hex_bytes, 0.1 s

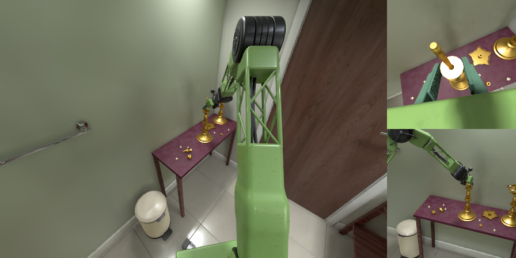R 99 493 989, -44 68 58, 80 0 60, 45. Base. Head -9 35. Camera 1504, 0 58 81, 100 0 0

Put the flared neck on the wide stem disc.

7F0803815800800800A82800800800800800
